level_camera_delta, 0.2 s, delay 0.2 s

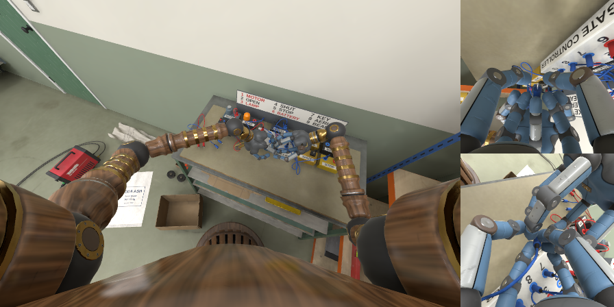R 244 761 459, -80 60 2, 1 -2 100, 58, tips 0 -38 179, 14 -1 180, 0 39 179, -15 1 180. L 215 771 461, 70 71 0, -51 50 71, 35, tips 0 27 179, 27 0 179, -1 -28 179, -27 -1 178. Base. Head 0 60. Camera 918, 0 87 50, 100 0 0

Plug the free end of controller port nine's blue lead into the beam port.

R500500500500500500499i491503496m500500501r513498494 L497500500500500500499t500500500i501500500m501501500r499500500 B500500500 E501500
